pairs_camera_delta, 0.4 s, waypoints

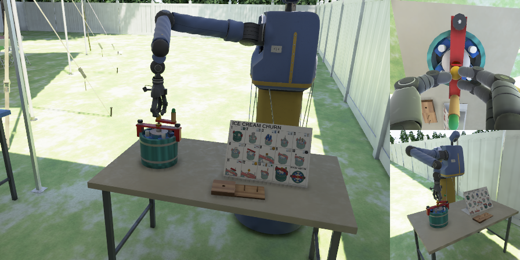R -198 -78 1778, -2 93 35, 28 -33 90, 11, tips 0 -18 158, 15 15 158, -15 16 159. Base. Camera 822, 1 -94 -35

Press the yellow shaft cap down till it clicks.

position x=+0 y=-2 z=+0 rotation rx=+0.3 ry=+0.2 rz=-0.2 grip=-6 thumb thumb_x=+0 thumb_y=+4 thumb_z=-1 index index_x=+0 index_y=-1 index_z=+1 middle middle_x=+0 middle_y=-2 middle_z=+0 | base forward=+0 left=+0 turn_left=+0.0
